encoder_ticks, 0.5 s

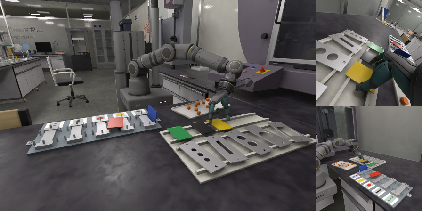R joints -29 61 3 48 136 -82 -40, 605 169 840, 34 -2 -94, -5 -100 0, 46, tips 13 -1 104, 13 79 105, 5 36 63. Torso joints 459. Base. Camera 1055 -261 1112, -87 34 -35, 37 93 -1
1717,2740,2079,2590,3600,1111,1598,46,13,-1,104,13,79,105,5,36,63,459,0,0,2048

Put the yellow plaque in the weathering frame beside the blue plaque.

1718,2752,2081,2600,3597,1127,1613,46,13,-1,104,13,78,106,5,36,62,459,0,0,2048
